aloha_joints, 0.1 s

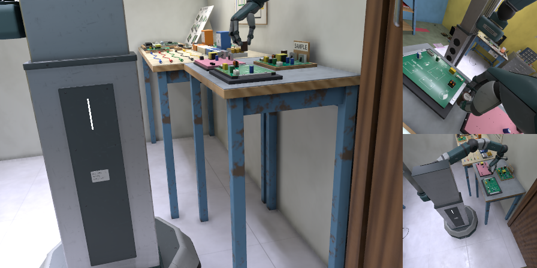R joints 78 70 48 100 -168, 150 -537 902, -12 0 -99, -4 100 0, 17, tips 15 30 124, 24 63 126, 7 62 125. Torso joints 673. Base. Camera -1087 -74 993, 93 -21 -31, -24 -97 -6
[1.365, 1.219, 0.836, 1.745, -2.938, 0.18, 0.015, 0.030, 0.124, 0.024, 0.063, 0.126, 0.007, 0.062, 0.125, 0.673, 0.000, 0.000, 0.000]

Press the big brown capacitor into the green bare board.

[1.365, 1.219, 0.836, 1.744, -2.938, 0.02, 0.018, 0.042, 0.121, 0.022, 0.053, 0.123, 0.007, 0.059, 0.124, 0.673, 0.000, 0.000, 0.000]
